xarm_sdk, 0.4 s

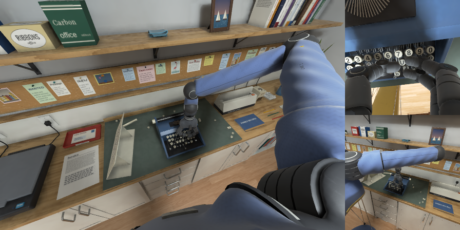R 567 -296 94, 0 0 -100, -19 -98 0, 7, tips 0 -17 159, 15 14 160, -15 12 160. Base. Head -20 45. Camera 132 -35 798, 66 -24 -71, -34 -94 0
arm.set_servo_cartesian([566.8, -296.4, 94.4, -179.9, 0.3, -11.0])
arm.set_gripper_position(40)
arm.move_thumb(0.0, -16.6, 159.0)
arm.move_index(15.2, 13.6, 160.1)
arm.move_middle(-15.2, 12.4, 159.7)
base.move(0.0, 0.0, 0.0)
head.move(-19.9, 45.0)

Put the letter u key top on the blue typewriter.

arm.set_servo_cartesian([567.0, -296.4, 94.1, -179.9, 0.3, -10.9])
arm.set_gripper_position(93)
arm.move_thumb(0.0, -22.2, 158.9)
arm.move_index(15.2, 19.1, 160.0)
arm.move_middle(-15.2, 17.7, 159.7)
base.move(0.1, 0.0, 0.0)
head.move(-19.9, 44.9)
